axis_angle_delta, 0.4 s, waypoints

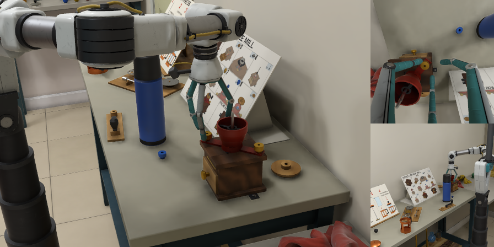R 469 -380 132, 1 -1 -100, 70 72 0, 53, tips 0 -37 200, 27 16 199, -27 16 200. Base. Camera -64 -1376 733, 38 80 -46, 90 -44 -4

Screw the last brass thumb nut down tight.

position: -1.6 0.1 0.1; rotation: -0.01 0.03 1.00 3.8; gripper: 4.8; thumb: 0.0 0.8 -0.1; index: 0.0 0.0 0.0; middle: 0.0 0.0 0.0
base: 0.0 0.1 0.0
